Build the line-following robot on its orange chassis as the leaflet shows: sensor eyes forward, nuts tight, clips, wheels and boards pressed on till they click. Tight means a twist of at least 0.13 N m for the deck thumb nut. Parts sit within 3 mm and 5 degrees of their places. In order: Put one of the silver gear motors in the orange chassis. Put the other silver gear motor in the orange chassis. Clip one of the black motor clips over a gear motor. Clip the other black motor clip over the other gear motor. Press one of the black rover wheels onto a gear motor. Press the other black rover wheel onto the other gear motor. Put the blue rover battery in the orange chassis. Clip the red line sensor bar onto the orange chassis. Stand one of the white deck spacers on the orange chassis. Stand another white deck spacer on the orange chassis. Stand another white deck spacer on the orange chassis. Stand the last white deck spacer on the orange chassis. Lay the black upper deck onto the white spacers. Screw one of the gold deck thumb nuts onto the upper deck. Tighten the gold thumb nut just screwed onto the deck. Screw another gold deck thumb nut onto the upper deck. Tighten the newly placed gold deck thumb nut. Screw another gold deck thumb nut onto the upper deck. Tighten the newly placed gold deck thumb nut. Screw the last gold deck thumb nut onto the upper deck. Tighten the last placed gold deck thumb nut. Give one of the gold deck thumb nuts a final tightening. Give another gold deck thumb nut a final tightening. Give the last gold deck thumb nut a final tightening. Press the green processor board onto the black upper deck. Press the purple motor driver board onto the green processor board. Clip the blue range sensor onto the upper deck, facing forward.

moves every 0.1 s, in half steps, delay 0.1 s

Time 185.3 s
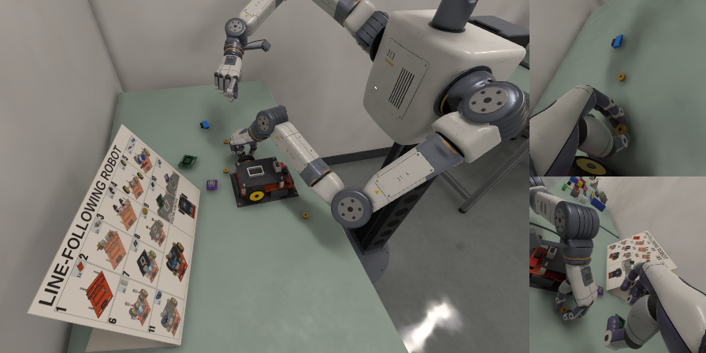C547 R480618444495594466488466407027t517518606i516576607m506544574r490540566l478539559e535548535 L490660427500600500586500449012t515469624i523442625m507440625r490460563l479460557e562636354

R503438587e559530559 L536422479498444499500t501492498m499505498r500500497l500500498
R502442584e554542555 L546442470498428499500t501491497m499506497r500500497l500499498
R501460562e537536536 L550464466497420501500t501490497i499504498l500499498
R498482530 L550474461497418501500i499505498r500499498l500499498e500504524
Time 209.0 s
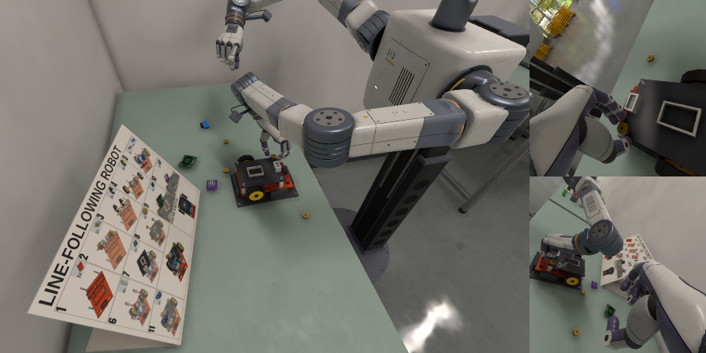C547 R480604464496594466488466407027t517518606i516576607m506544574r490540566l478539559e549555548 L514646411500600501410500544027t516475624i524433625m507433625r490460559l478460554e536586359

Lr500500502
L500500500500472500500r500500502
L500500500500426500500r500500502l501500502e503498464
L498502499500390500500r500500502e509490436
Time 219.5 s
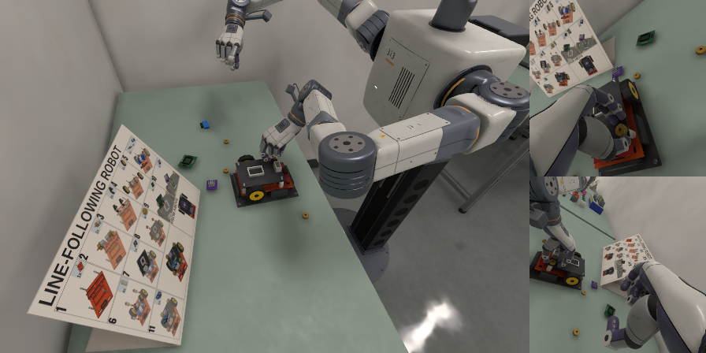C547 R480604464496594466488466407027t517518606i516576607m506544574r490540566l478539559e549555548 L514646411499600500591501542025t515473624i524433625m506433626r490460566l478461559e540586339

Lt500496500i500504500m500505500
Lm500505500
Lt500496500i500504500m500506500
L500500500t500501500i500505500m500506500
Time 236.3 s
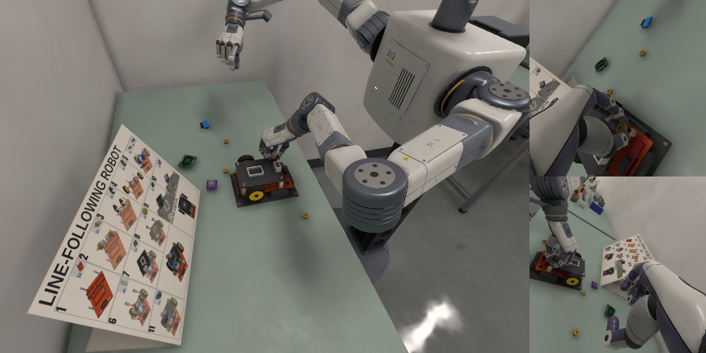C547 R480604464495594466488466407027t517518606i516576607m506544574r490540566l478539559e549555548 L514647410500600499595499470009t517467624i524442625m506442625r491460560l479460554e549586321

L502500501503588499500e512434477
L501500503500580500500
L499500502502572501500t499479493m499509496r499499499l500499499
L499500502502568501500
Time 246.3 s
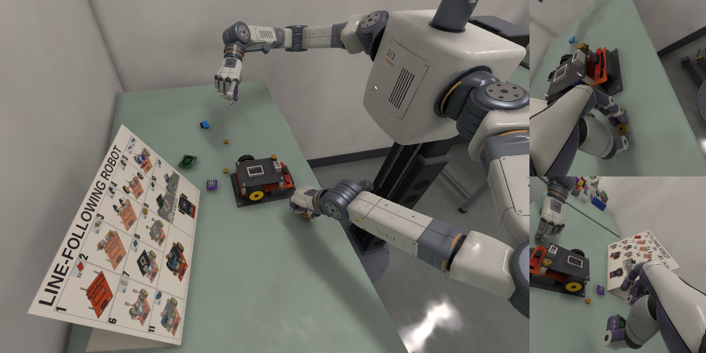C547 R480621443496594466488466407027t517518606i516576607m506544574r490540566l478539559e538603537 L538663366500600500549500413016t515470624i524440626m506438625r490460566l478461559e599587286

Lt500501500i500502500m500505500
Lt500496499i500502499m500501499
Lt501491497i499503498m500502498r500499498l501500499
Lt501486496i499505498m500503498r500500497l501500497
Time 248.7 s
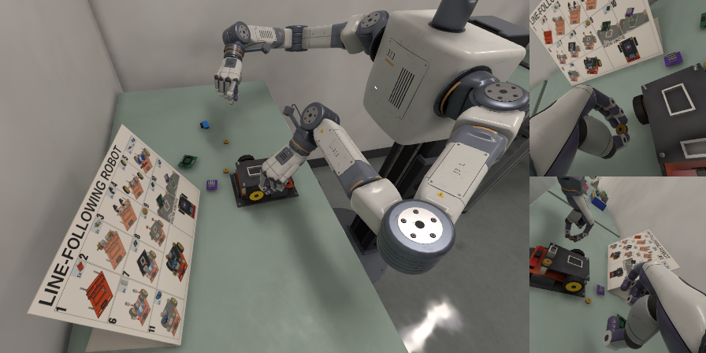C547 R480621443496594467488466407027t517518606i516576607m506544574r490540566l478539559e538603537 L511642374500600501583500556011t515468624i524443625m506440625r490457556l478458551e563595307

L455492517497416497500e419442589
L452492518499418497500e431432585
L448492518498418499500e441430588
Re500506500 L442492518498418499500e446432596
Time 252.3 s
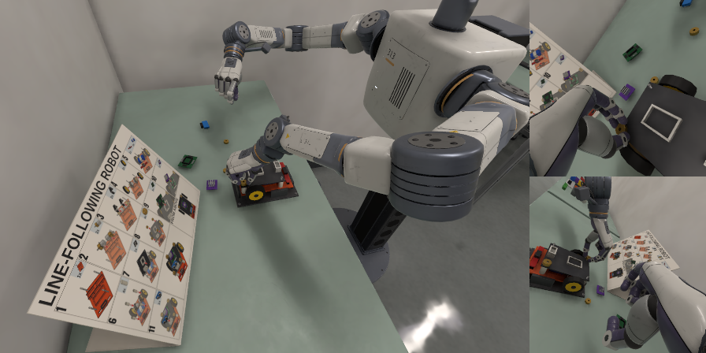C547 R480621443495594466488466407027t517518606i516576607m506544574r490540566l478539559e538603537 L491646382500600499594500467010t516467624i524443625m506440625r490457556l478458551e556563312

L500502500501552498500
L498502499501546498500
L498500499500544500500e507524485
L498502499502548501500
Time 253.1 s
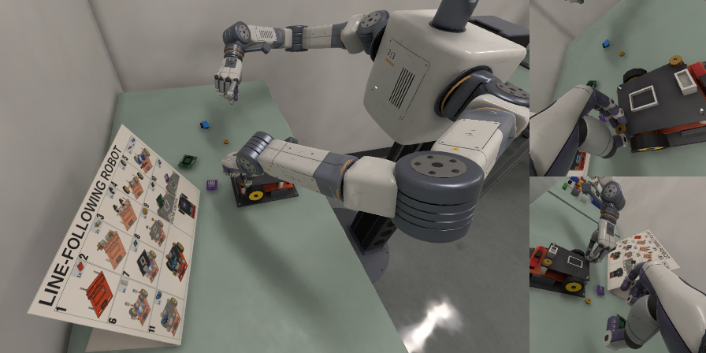C547 R480621443495594466488466407027t517518606i516576607m506544574r490540566l478539559e538603537 L491646382500600500545500411010t516467624i524443625m506441625r490457556l478458551e559570309

L499502497500586500500e472550533
L499502497500600500500
L498502499500610500500e440526581
L498502499500616500500
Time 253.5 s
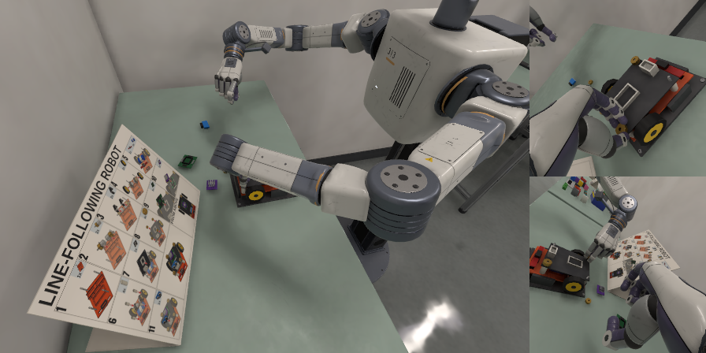C547 R480621443495594467488466407027t517518606i516576607m506544574r490540566l478539559e538602537 L491646381500600500484500401010t515467624i524443625m506440625r490457556l478458551e553580315

L498502499498616499500
L498502499498616499500e443498617
L498502499497618501500
L497500501496596500500
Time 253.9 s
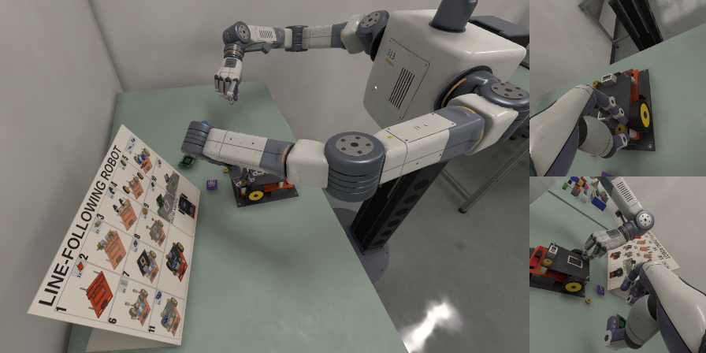C547 R480621442496594467488466407027t517518606i516576607m506544574r490540566l478539559e538603537 L491646381500600502417501444010t515467624i524443625m506440625r490457556l478458551e541583335

L499500502496552498500
hold
L500502500497504501500
hold
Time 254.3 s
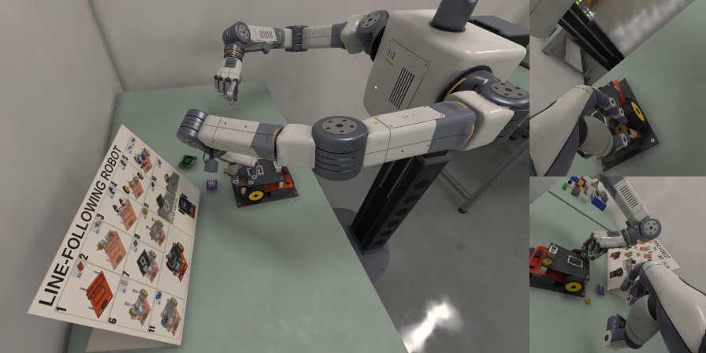C547 R480621442496594467488466407027t517518606i516576607m506544574r490540566l478539559e538603537 L491646381501600502403501474011t515468624i524443625m507441625r490457556l478458551e537583347

hold
Lt500487496i499505499m499506498
L499500502t500495499i500502500m500502499
Lt500501500i500499500m500499500
Lt500503500i500497500m500497500
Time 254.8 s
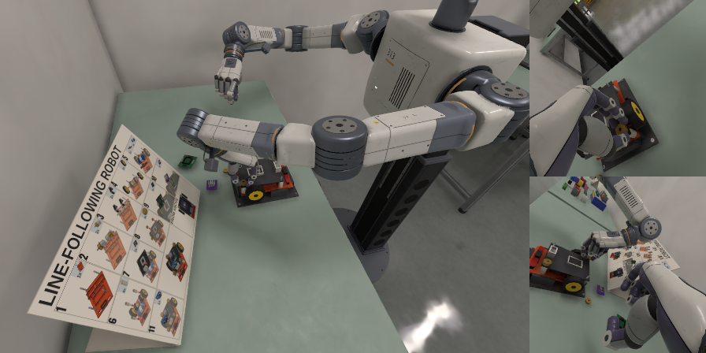C547 R480621443496594466488466407027t517518606i516576607m506544574r490540566l478539559e538603537 L491646381500600501403500475012t516468624i524443626m506440625r490457556l478458551e537582347

Lt500504500i500495500m500495500
Lt499505500i500491500m500494500r500501502l500501501
Li500493500r500502506l501502505
Lt500501500i500496500r500502504l500501504
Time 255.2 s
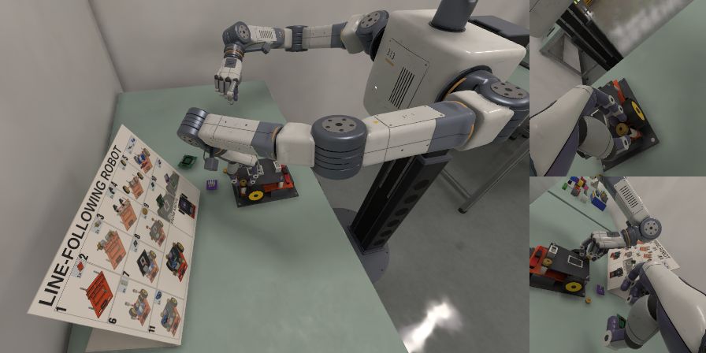C547 R480621443496594466488466407027t517518606i516576607m506544574r490540566l478539559e538603537 L491646381500600501403500475023t515473624i524436625m506434625r490458557l478459551e537582347

Li500497500r500503504l501501506
Lt500499500r500502504
L500500500500494500500i500497500l501501504
L500500500500456500500l500500502
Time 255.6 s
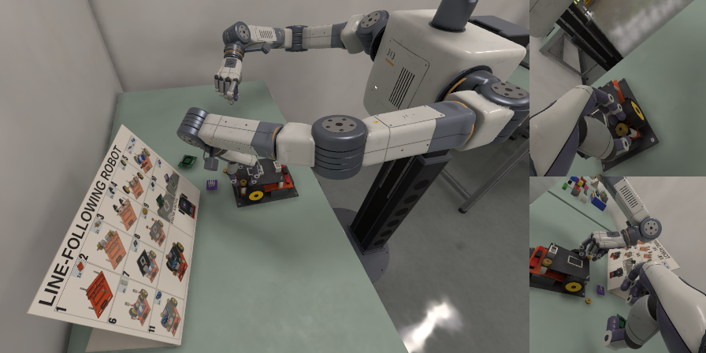C547 R480621443496594466488466407027t517518606i516576607m506544574r490540566l478539559e538603537 L491646381500600500403500475025t515473624i524434625m506433625r490461563l479461558e537582347

L500502500500412500500r500499502e523502425
L501502498500386500500i500501500
L501500498500380500500e554496384
L500498500502378501500
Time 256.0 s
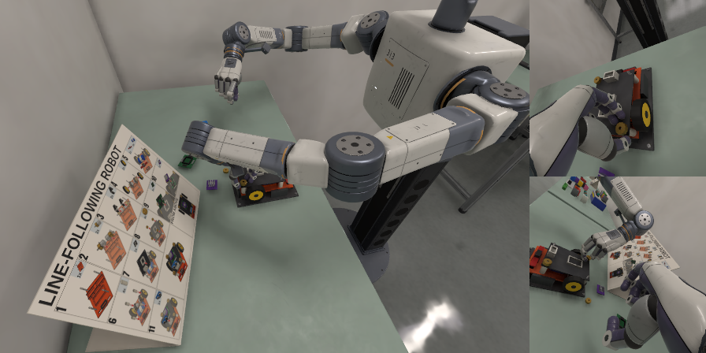C547 R480621443496594466488466407027t517518606i516576607m506544574r490540566l478539559e538603537 L491646381500600499435499424025t515473624i524432625m506433625r490460565l479461559e542583335

L499496502502380501500e566482396
L501498503504386502500
L500498500504394502500e551454435
L500498500502410501500
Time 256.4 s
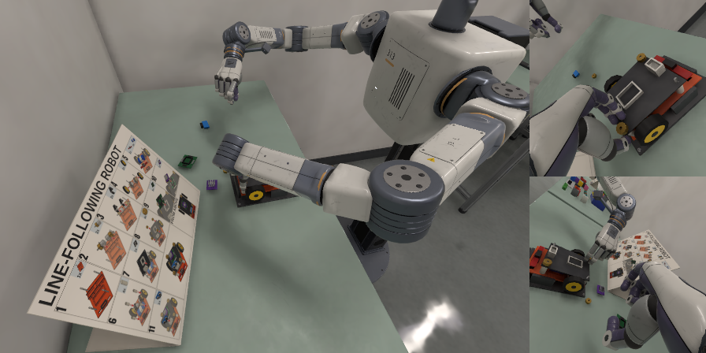C547 R480621443496594466488466407027t517518606i516576607m506544574r490540566l478539559e538603537 L491646382500600499512499401025t515473624i524433625m506433625r490460566l479461559e554580314

L499496502502430501500
L501500503501444503500e507436499
L499500502499450502500
L500500500500450500500e491412531
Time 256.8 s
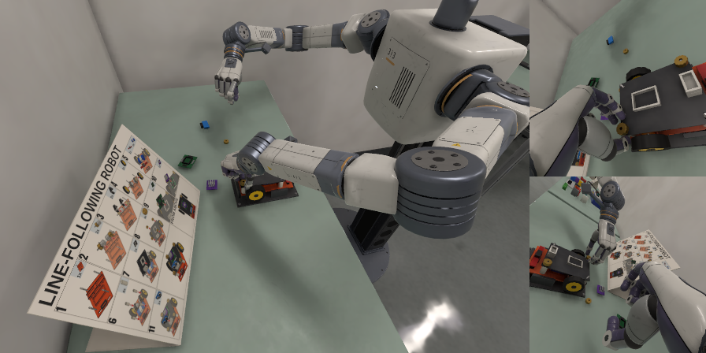C547 R480621443496594466488466407027t517518606i516576607m506544574r490540566l478539559e538603537 L491646381500600499558500419025t515473624i524433625m506433625r490460566l479461559e558568309

L502498501500452500500e490426533
L503498499500456500500e495466517
L502500501503456499500e501516494
L498502499502454501500
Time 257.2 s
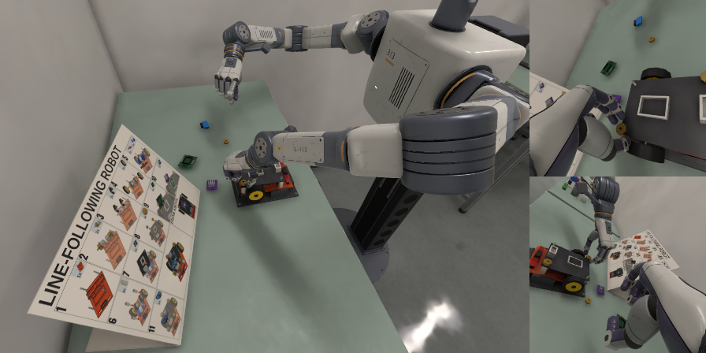C547 R480621443496594466488466407027t517518606i516576607m506544574r490540566l478539559e538603537 L491646382500600499581500442025t515473624i524433625m506433625r490460566l479461559e557554314

L498502499500454500500
L498502499500446500500
L499502502500422500500t502500500
L499500502500400500500e463528538
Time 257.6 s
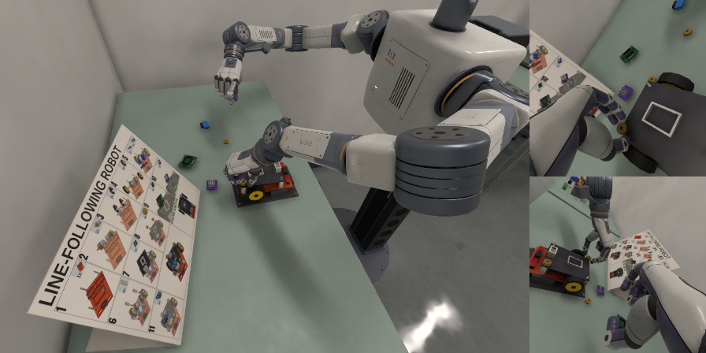C547 R480621443496594466488466407027t517518606i516576607m506544574r490540566l478539559e538603537 L491646381500600500597500475024t515473624i524433625m506433625r490460566l479461559e557560312

L500500500500386500500
L498500499498382499500e443518580
L500502500498380499500e445516589
L500500500498380499500
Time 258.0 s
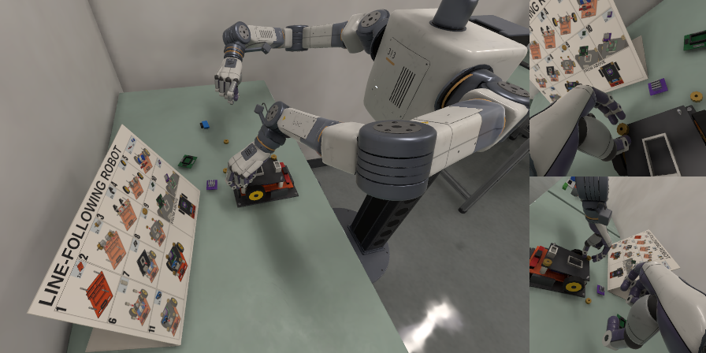C547 R480621443496594467488466407027t517518606i516576607m506544574r490540566l478539559e538602537 L491646381500600501585500552025t515473624i524433625m506433625r490460566l479461559e548566322

L502500501498380499500
L502500501499390497500e467532575
L504502502499432497500
L502500501499474497500
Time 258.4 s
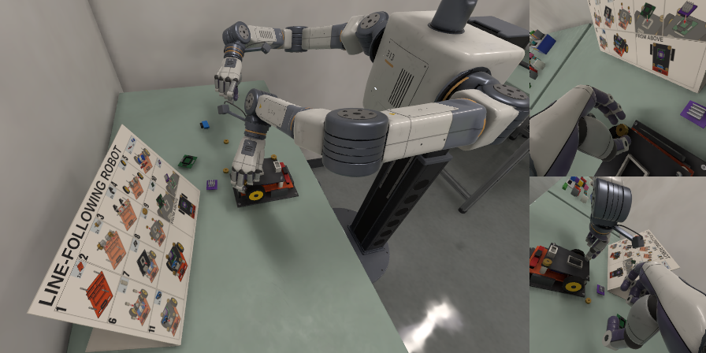C547 R480621443496594466488466407027t517518606i516576607m506544574r490540566l478539559e538603537 L491646381499600500523500597025t515473624i524433625m506433625r490460566l479461559e540572338

hold
hold
L500500500500500500500t500499500m500501500
Lt500495500i500504500m500505500
hold
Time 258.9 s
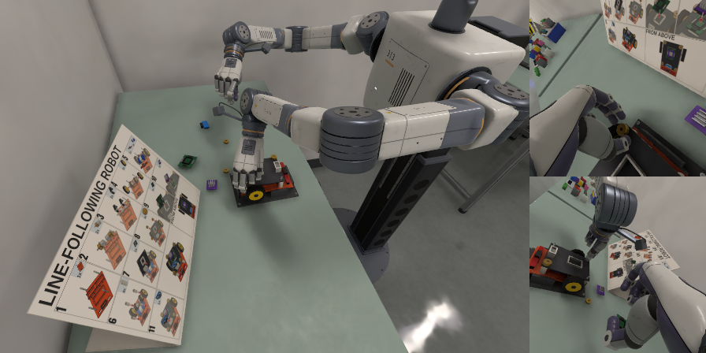C547 R480621443496594466488466407027t517518606i516576607m506544574r490540566l478539559e538603537 L491646381500600500518500598024t515473624i524433625m506433625r490460566l479461559e539572341

Lt500496500i500504500m500505500
Lt500501500i500504500m500505500
Li500504500m500505500
Li500504500m500505500
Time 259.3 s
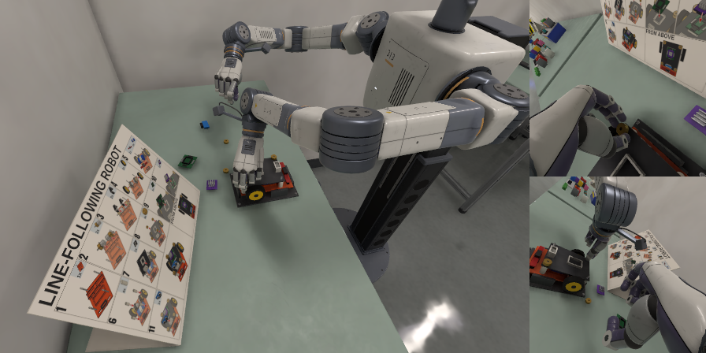C547 R480621443496594466488466407027t517518606i516576607m506544574r490540566l478539559e538603537 L491646381500600500518500598016t515470625i524438625m506439625r490460566l479461559e539572341

Li500504500m500499500
Li500505500m500499500
Lt500497499i500500499m500502499
Lt500491498i499503498m500506498r500500499l500500499
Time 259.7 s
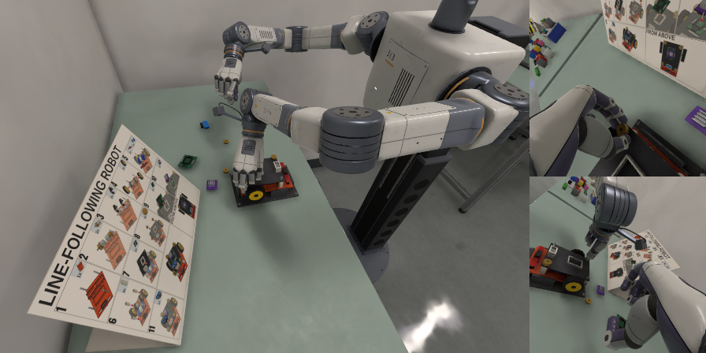C547 R480621443496594466488466407027t517518606i516576607m506544574r490540566l478539559e538603537 L491646381500600500518500598015t515471625i524442626m506441626r490460566l479461559e539572341

Lt500489497i499503498m500507498r500500497l501500497
Lt501489497i499505498
L500500500500530500500t501489497m499506497r500500497
L498500499500578500500m499507497r500500497l501500498
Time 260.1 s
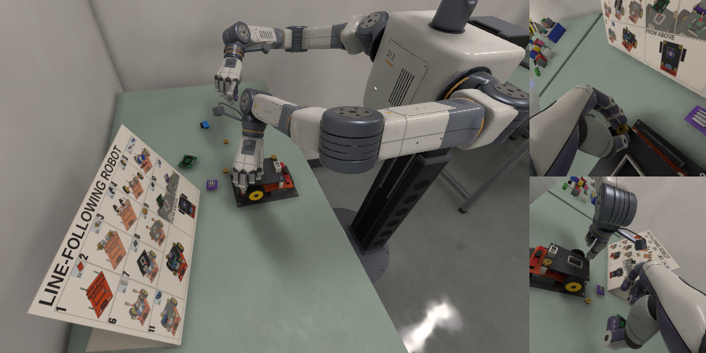C547 R480621443496594466488466407027t517518606i516576607m506544574r490540566l478539559e538603537 L491646381500600500518500598012t515469624i524442625m507442626r490460563l479461557e539573341

L498500499500612500500i499505499l500500498e532464429
L500500500500624500500i499504499r500500497l500500498
L500500500500626500500t500487496i499505499r500500497l500500498e553468410
L500500500502624501500t500485496i499506498m500507497l500499498
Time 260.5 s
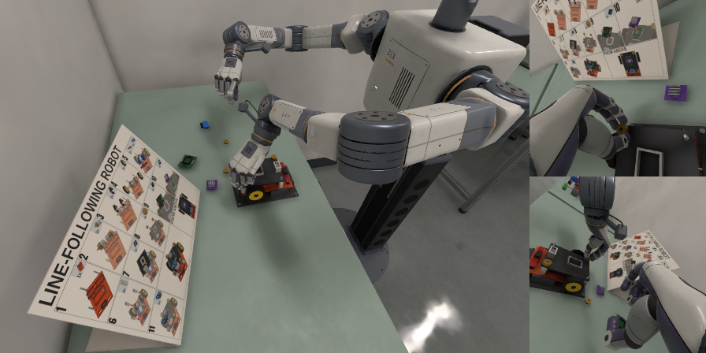C547 R480621443495594466488466407027t517518606i516576607m506544574r490540566l478539559e538603537 L491646381500600499577500564011t516469624i524443625m506443625r490460560l479461555e545567328

L502500501502618501500t499484495i499507498m500508496r500499498l500499498e555484426
L502500501502606501500l500499498
L502502501501594498500e531468470
L502502501503576499500r499499499l500499499e516458494
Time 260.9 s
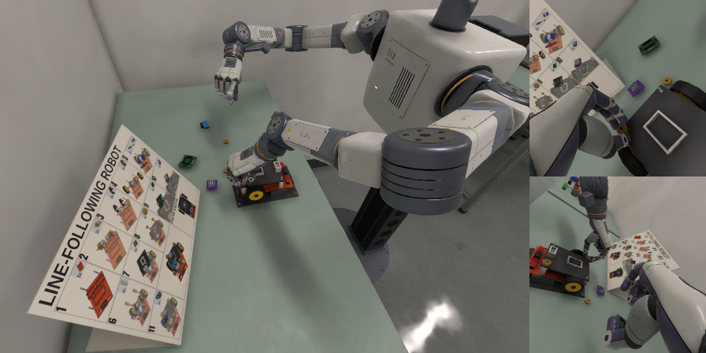C547 R480621442495594466488466407027t517518606i516576607m506544574r490540566l478539559e538603537 L491646381500600499599500486010t516468624i524442625m506443625r491460557l479459552e555563314

L499500502502558501500
L500500500500548500500
L500500500500544500500t499490497i498504498m500506497r500498499e500498500
L499500502500544500500e507540479
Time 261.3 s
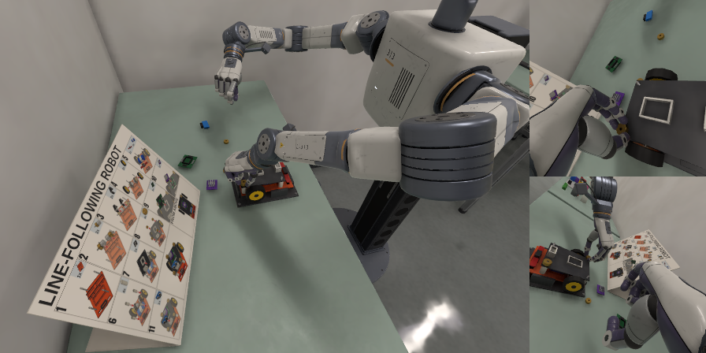C547 R480621443496594466488466407027t517518606i516576607m506544574r490540566l478539559e538603537 L491646381500600499582500443010t516468624i524443625m506443625r490459557l478459551e557555314

L500500500500548500500e514582463
L500500500500558500500t500489497e512604468
Re500500500 L500500500500562500500e508608482
L500500500502564501500
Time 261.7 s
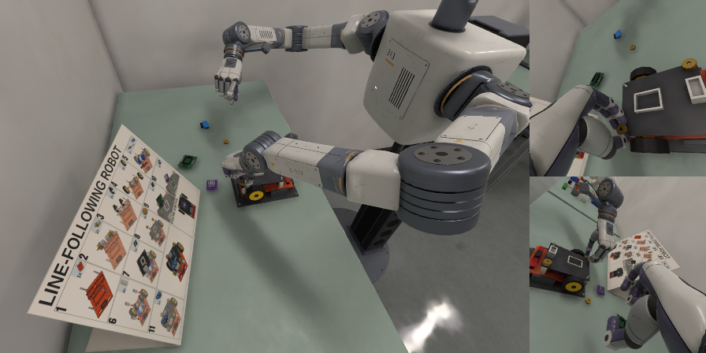C547 R480621443496594466488466407027t517518606i516576607m506544574r490540566l478539559e538603537 L491646382500600499558499418011t515469624i523442625m507443625r490457556l478458551e559569309

L501500498500576500500t500487496m499507497
L500500500500594500500t499489497m499506498
L500502500500608500500m499507497
L498502499500618500500t499487496e434516593
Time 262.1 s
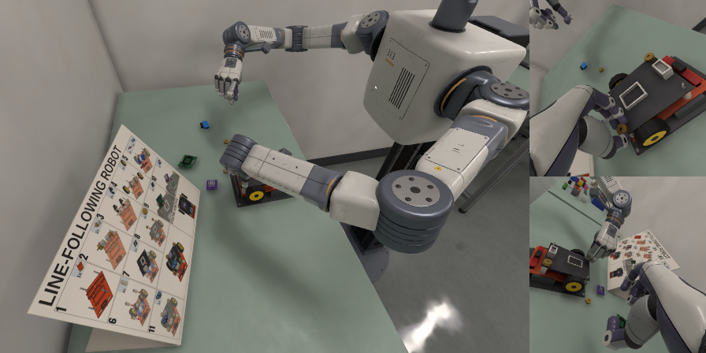C547 R480621443495594466488466407027t517518606i516576607m506544574r490540566l478539559e538603537 L491646382500600500507500400011t516468624i523442625m506443625r490457556l478458551e556583312

L498502499498624499500t499485495i499507498m500508496
L498500499497626501500
L500500500498608499500e453492606
L500500500498562499500m500508496
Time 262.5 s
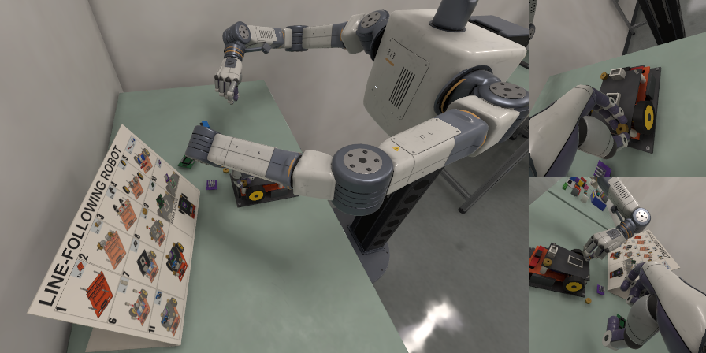C547 R480621443496594467488466407027t517518606i516576607m506544574r490540566l478539559e538603537 L491646381500600501429501429010t516468624i524442625m506443625r490457556l478458551e543586333

L500500500
hold
Lt499486496i499505499m500507497
Lt498490497i499503499m500506498
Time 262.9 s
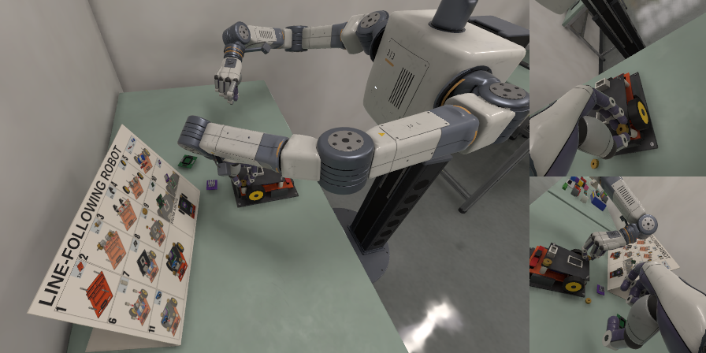C547 R480621443496594466488466407027t517518606i516576607m506544574r490540566l478539559e538603537 L491646382500600501413501451010t516468624i524443625m506443625r490457556l478458551e539585341

hold
hold
L499502497
hold
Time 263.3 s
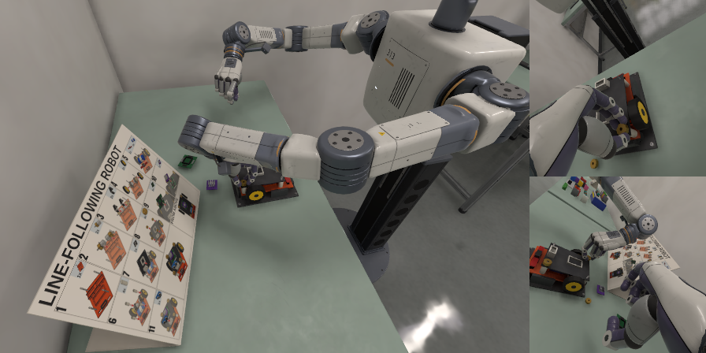C547 R480621443496594466488466407027t517518606i516576607m506544574r490540566l478539559e538603537 L491646382500600500413501451011t515469624i523442625m506443626r490457556l478458551e539585341

Lt499489497i499504499m499507497
Lt499490497
hold
Lm500506497
L498500499t500496499i500502499m500503499
Lt500501500i500499500m500499500
Lt500503500i500497500m500497500
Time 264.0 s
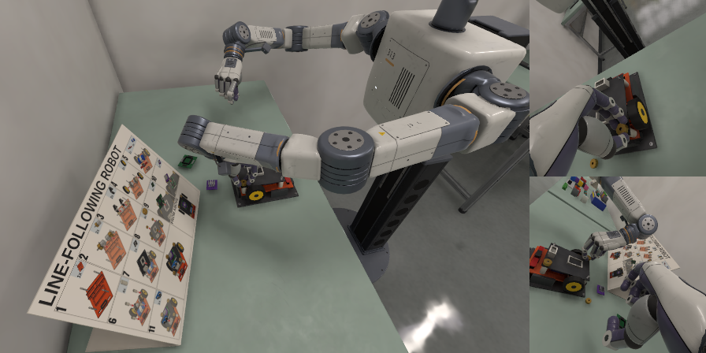C547 R480621443496594466488466407027t517518606i516576607m506544574r490540566l478539559e538603537 L491646381500600500413500451011t515469624i524442625m505442626r490457556l478458551e539585341

Lt500505500i500495500m500496500
Lt500506500i500492500m500491500r500501504l500501501
Lt500502500m501491499l501502505
Li500497500m501495499r500502507l500501504
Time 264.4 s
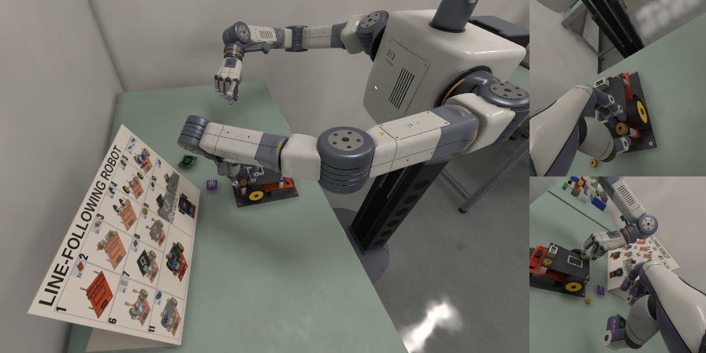C547 R480621443496594466488466407027t517518606i516576607m506544574r490540566l478539559e538603537 L491646381500600500413500451024t515474624i524435625m505435626r490458558l478459552e539585341

Lm501499500l500501503
Lm500501500r500499503l500500502
L500500500500498500500r500500502
L500500500500460500500m500501500r500500502l501500502
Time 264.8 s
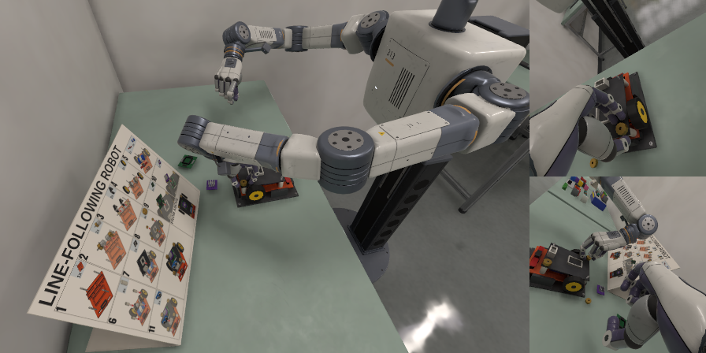C547 R480621443496594466488466407027t517518606i516576607m506544574r490540566l478539559e538603537 L491646381500600500413500451025t515473624i524433625m506432625r490459563l478460556e539585341

L500500500499412502500r500501502e534502414
L499500497500382500500l500500502
L502500496502376501500e564496386
L501500498502378501500
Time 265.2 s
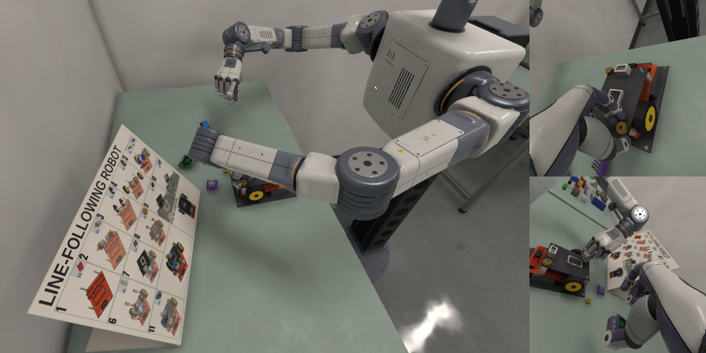C547 R480621443496594466488466407027t517518606i516576607m506544574r490540566l478539559e538603537 L491646381500600499458499409025t515473624i524433625m506433625r490459566l479460558e545585327

L501498503502384501500e562472416
L500498504504396502500l501501501e550452437
L499496502503416503500
L500498500501430503500
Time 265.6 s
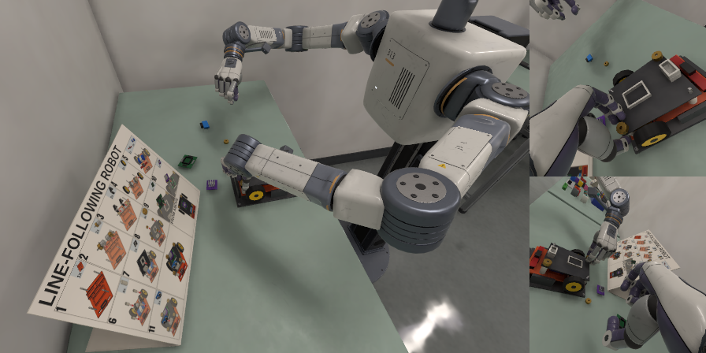C547 R480621443496594466488466407027t517518606i516576607m506544574r490540566l478539559e538603537 L491646381500600499534499406025t515473624i524433625m506433625r490459566l479461559e557580310

L500500500500436500500e506440496
L500500500500440500500
L501498503502442501500e492432518
L502500501502446501500
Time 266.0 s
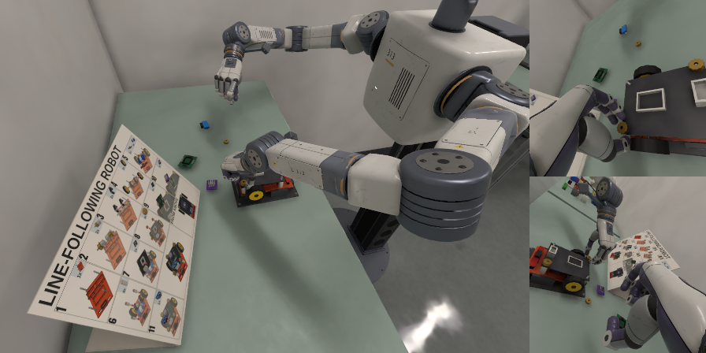C547 R480621443496594466488466407027t517518606i516576607m506544574r490540566l478539559e538603537 L491646381500600499571499430025t515473624i524433625m506433625r490459566l479461560e559568308

L500500500500446500500
L500502500501442498500
L500502500500426500500
L498502499500410500500t502501501e473526525
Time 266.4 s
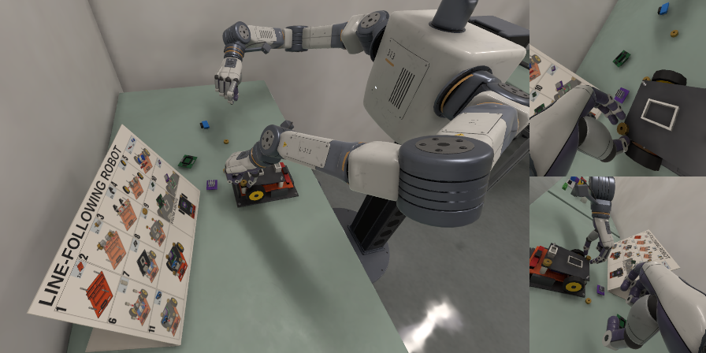C547 R480621443496594466488466407027t517518606i516576607m506544574r490540566l478539559e538603537 L491646381500600500593500464024t513472624i524433625m506433625r490459566l479461560e558563310

L497500501500398500500
L499500502500386500500t502501501e446518568
L500502500498378499500t501500500
L498500499498374499500t500500499e441524592
